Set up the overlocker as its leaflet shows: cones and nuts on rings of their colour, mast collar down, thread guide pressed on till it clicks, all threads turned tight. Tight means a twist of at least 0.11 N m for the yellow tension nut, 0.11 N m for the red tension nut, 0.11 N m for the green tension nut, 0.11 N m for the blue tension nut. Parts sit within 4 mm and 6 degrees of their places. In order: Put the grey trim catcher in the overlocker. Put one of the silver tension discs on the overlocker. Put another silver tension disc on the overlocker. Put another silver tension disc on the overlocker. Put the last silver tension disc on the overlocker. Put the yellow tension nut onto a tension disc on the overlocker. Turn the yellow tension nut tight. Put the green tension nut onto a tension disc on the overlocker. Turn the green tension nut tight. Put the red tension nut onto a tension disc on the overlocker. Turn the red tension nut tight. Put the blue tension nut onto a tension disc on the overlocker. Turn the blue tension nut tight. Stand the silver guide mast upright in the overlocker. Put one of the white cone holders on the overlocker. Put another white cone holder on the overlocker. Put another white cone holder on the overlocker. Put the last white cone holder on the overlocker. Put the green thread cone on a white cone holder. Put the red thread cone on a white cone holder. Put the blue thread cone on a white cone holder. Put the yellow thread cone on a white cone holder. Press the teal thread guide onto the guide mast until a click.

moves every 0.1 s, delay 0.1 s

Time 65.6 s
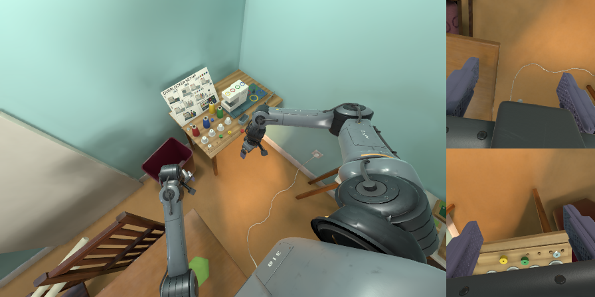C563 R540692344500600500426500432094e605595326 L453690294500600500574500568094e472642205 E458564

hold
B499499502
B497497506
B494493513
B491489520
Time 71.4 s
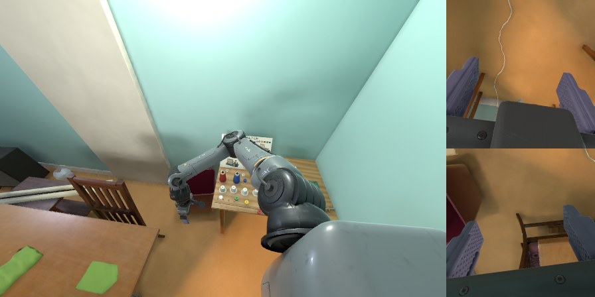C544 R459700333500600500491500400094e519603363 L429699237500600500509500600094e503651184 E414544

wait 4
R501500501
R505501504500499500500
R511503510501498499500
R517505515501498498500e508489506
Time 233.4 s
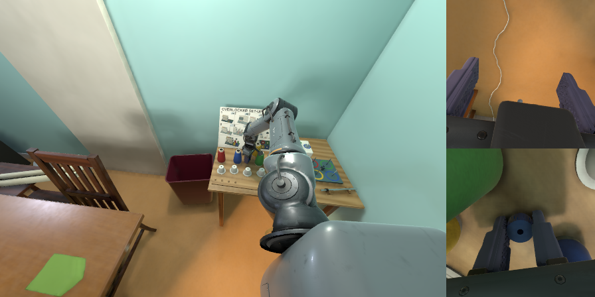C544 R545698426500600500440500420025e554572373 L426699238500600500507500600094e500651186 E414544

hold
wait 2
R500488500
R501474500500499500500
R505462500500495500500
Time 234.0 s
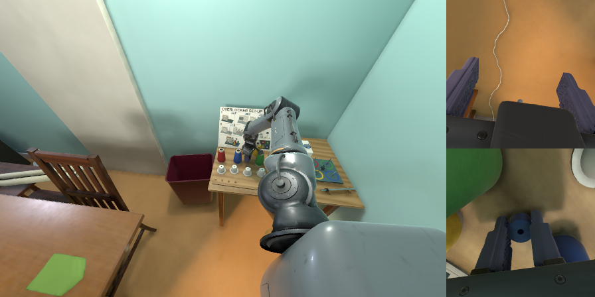C544 R545692426500600500440500420025e558568372 L426699237500600500507500600094e500651186 E414544

R507455499500491500500
R512452499500488500500
R518452498499487500500
R524455498499487500500
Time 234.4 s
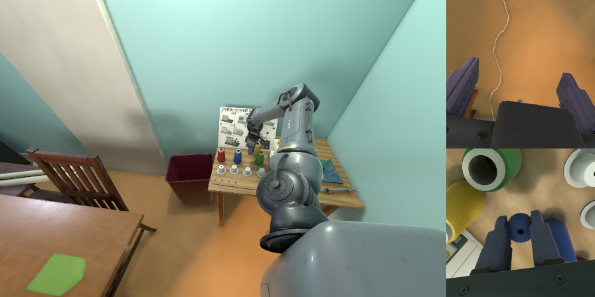C544 R550671425500600500454500411025e567555367 L426699237500600500507500600094e500651186 E414544

R529458497500487500500
R533461496500486500500
R536463496499485500500e514475483
R537465496499485500500e512477483
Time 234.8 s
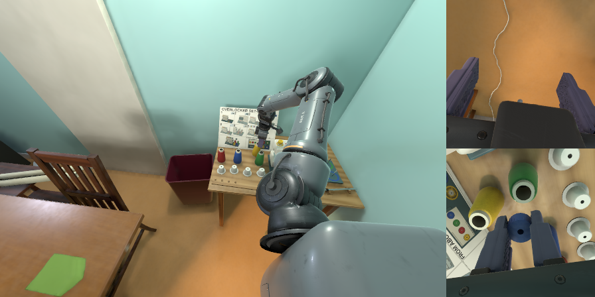C544 R564654423500600500475500403025e574542359 L426699237500600500507500600094e500651186 E414544

R540467497500486500500e508477484
R543471496500486500500
R545475496500485500500
R547481495500485500500
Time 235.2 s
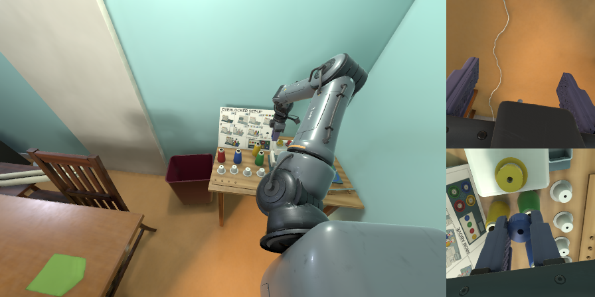C544 R583641422500600500497500400025e577533352 L426700237500600500507500600094e500651186 E414544

R549486495500486500500
R550493495500486500500
R551500495500486500500
R551506495500487500500
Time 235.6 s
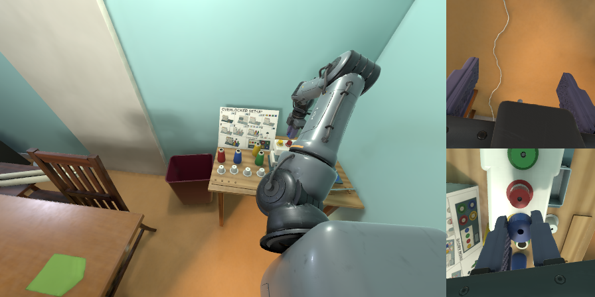C544 R605637419500600500519500402025e581533350 L426700238500600500507500600094e500651186 E414544

R550509495500488499500
R547512495500489499500
R542514495500490500500
R528516497501493500500
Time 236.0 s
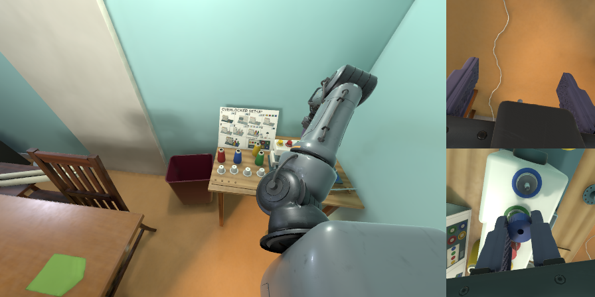C544 R626642417499600499536500407025e586542352 L426700238500600500507500600094e500651186 E414544

R515516499501496499500
R505510500
hold
R500500500
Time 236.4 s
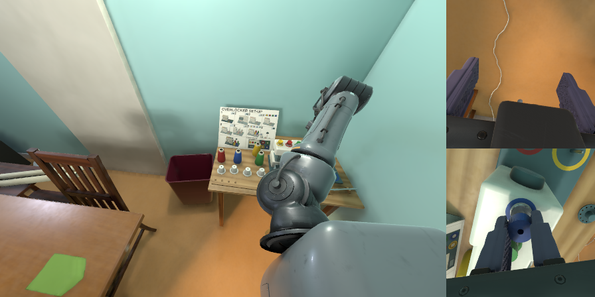C544 R629647417500600500539500408025e587546352 L426700238500600500507500600094e500651186 E414544

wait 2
R500501500
R500502500
R500504500
R500505500
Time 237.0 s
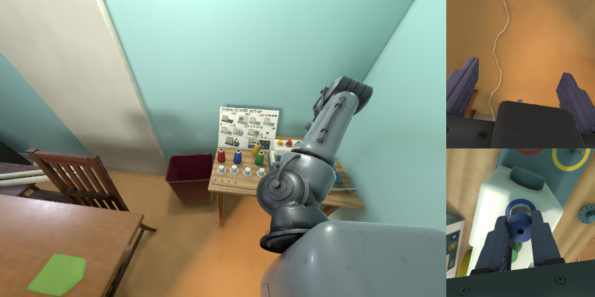C544 R630647417500600500539500408025e587547352 L426700238500600500507500600094e500651186 E414544

R500504500
hold
hold
hold
